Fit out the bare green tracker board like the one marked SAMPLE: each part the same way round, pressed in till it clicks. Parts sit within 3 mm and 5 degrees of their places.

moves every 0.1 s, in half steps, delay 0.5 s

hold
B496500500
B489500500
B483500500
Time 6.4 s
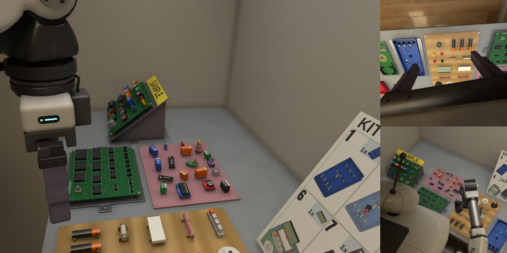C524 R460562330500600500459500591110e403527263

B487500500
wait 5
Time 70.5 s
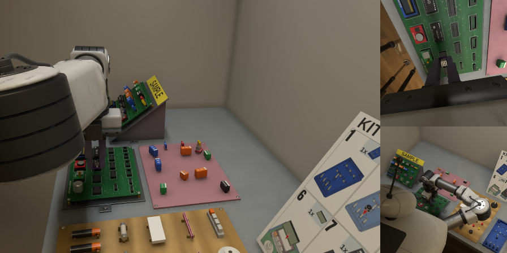C524 R452601401500600500597500525015e462533312

R500500500
hold
hold
R501514498
R502526496
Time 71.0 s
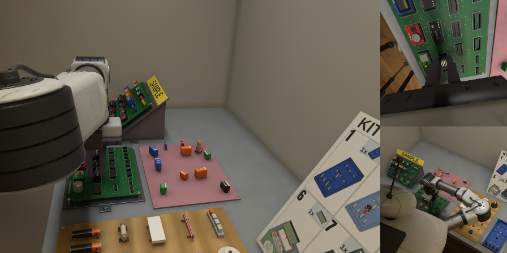C524 R452604401500600500597500525015e462534311

R501528498
R500528500
R500528500
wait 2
R502516501
R502508501
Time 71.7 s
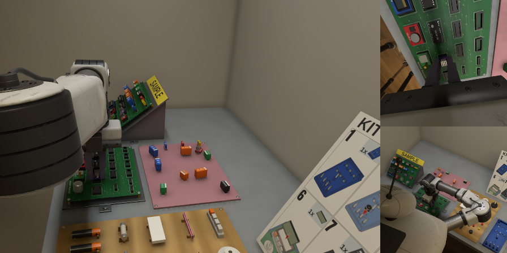C524 R452606400501600501597499525015e463535311

R502502501
R502498501
hold
hold
R502498501500500500510
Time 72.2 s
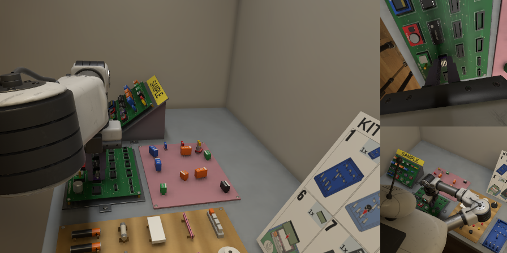C524 R452606400501600500597499525015e463535312

R502498501500500500506
hold
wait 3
R500496500
R500474500
R500456500501502498500
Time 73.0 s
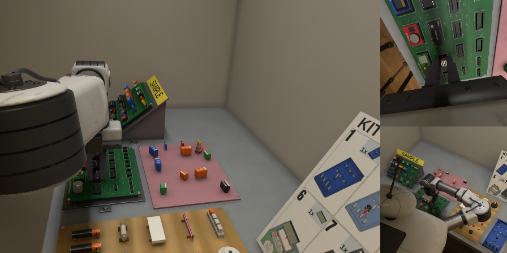C524 R453606401500600500597500525022e462535311

R506462507501516498500
R511480515500534500500
R522494529499562502500
R531498539500586500500
R535500545502600501500
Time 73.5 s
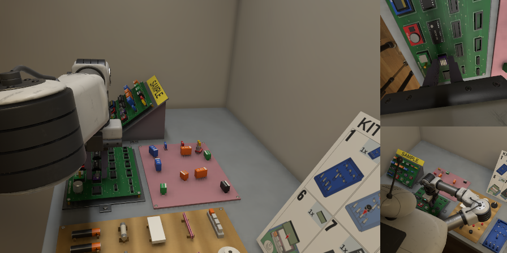C524 R453602401501600500597499525021e462532311

R536500548502604501500
R537500546500604500500
R535500545500602500500e508486549
R535500545500602500500e507488546
R535500545501604498500e504488547
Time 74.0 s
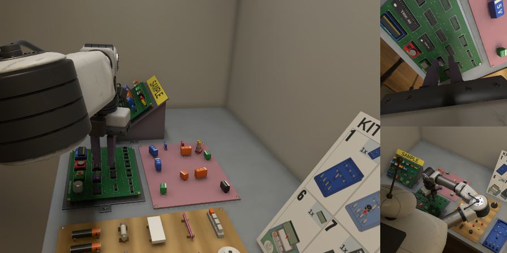C524 R458598407501600500597499476021e463528318

R537500546501604498500e506494548
R537500546500602500500e512518544
R535500545500602500500e512520544
R535502545500602500500e505504550
R535504545501604498500e501492550
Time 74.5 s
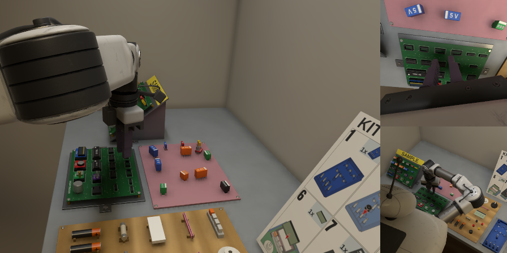C524 R467598419500600500540500409021e465524331

R533508544500598500500
R525518532500574500500
R517526520500548500500
R507520509501522498500
hold
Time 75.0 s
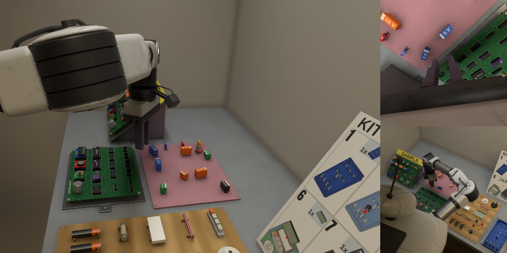C524 R477598430500600500453500412021e467525343

R500500500500500500500
hold
hold
hold
R499510502500502500500
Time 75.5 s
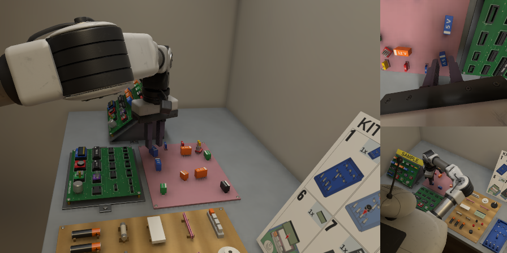C524 R481602437501600500417501444021e467527349

R498520504
R499524502
R500522500
R500516500
R500510500
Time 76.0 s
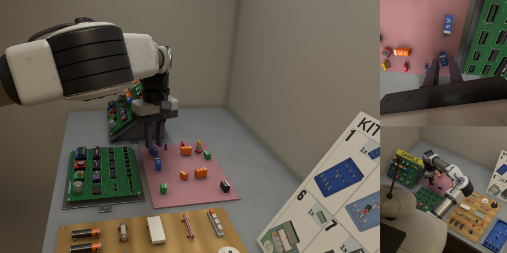C524 R481603437500600500417500444021e468527349

hold
hold
R500500500499500497479
hold
R499500502500500500500
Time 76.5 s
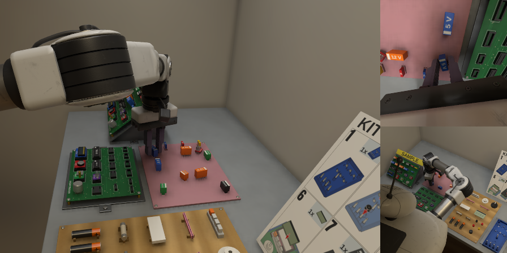C524 R481608437500600500417500445021e468529350

hold
hold
hold
hold
hold
